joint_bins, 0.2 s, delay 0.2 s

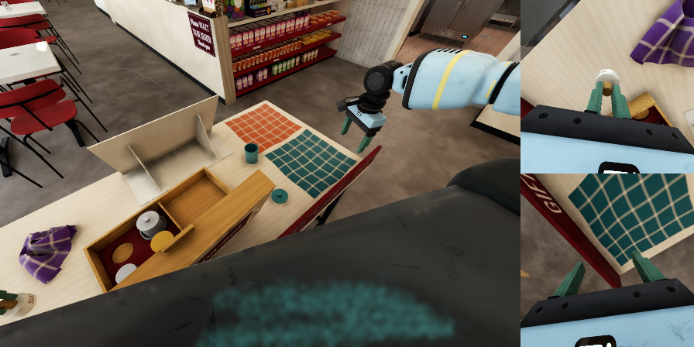R joints 118 62 -124 84 101 -72 -72, 484 -468 185, 0 1 -100, 100 0 0, 85. L joints 101 93 -111 114 -99 70 -91, 307 507 119, 0 1 -100, 92 -40 0, 17. Torso joints 502. Base. Head -17 52. Camera 106 -22 621, 59 -18 -78, -30 -96 0

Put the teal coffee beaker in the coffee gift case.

128 128 128 128 128 128 128 197 127 118 130 124 130 129 127 1 128 128 128 134 128 128
